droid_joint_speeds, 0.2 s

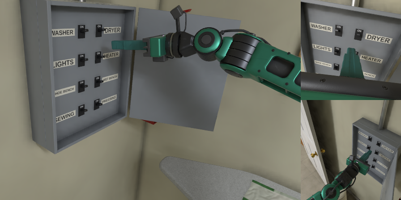R joints -68 -28 -75 93 -9 19 154, 887 -277 1392, 97 15 -17, 16 -99 0, 0. Camera 424 276 1526, 47 -80 -39, -83 -54 11

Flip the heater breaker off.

[-0.50, -0.06, -0.42, -0.13, 0.07, -0.07, -0.12, 1.00]
